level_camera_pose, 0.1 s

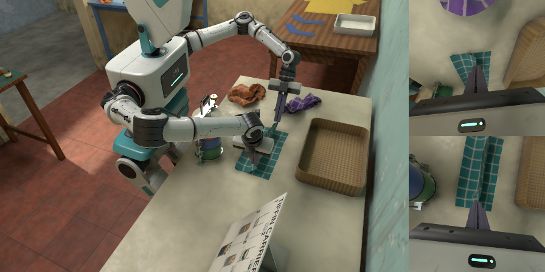R 140 785 730, 14 94 31, 91 0 -42, 2. L 268 782 968, -21 87 -45, 91 0 -42, 2. Base. Camera 855, -4 66 75, 100 6 0
R535696432514594531591500458002 L567695492479587455591500458002 B500500500

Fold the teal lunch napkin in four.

R538700431513595528591500458000 L570700490480587455591499458000
